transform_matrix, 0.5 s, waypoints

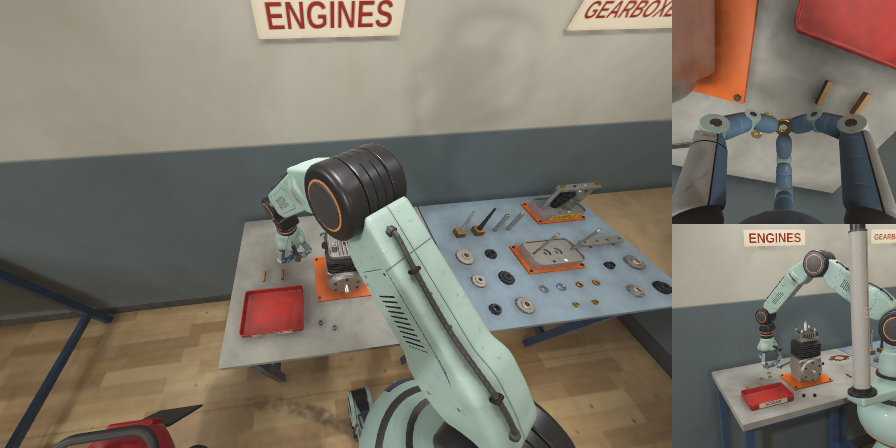R 486 284 70, 0 -1 -100, 25 97 -1, 14, tips 0 -16 133, 13 8 133, -13 7 132. Base. Head -8 50. Camera 48 199 744, 64 -9 -77, -14 -99 0
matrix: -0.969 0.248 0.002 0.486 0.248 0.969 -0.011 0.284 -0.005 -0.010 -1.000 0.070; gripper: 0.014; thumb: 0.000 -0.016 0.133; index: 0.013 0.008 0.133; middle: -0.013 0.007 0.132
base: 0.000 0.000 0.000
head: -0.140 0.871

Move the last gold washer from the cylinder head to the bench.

matrix: -0.969 0.249 0.008 0.486 0.248 0.969 -0.007 0.285 -0.009 -0.005 -1.000 0.008; gripper: 0.000; thumb: 0.000 -0.009 0.128; index: 0.006 0.001 0.127; middle: -0.007 0.003 0.128
